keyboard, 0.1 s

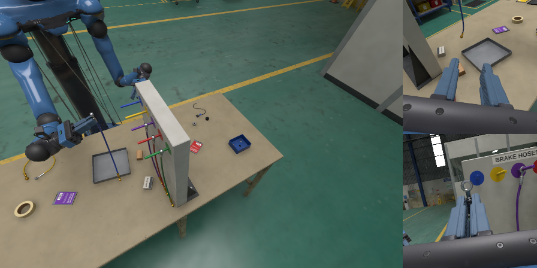R -381 548 481, 82 -34 46, 49 0 -87, 9. L -344 752 875, -16 30 -94, -91 32 26, 34. Base. Camera 1022, 6 78 63, 100 -8 0

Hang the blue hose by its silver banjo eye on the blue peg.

R> d17 r4 w4 x9
